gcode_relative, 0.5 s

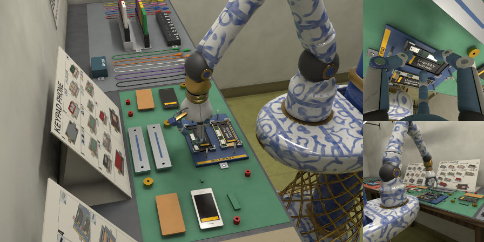R 431 11 59, -1 -14 -99, 0 -99 14, 44, tips 0 -30 147, 26 15 147, -26 15 147. Base. Camera 662 822 768, -18 -77 -62, -97 23 -1

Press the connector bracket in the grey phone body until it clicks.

G91 G1 X0.5 Y0.5 Z-8.9 A-0.1 B-0.2 C-0.3 S44.2
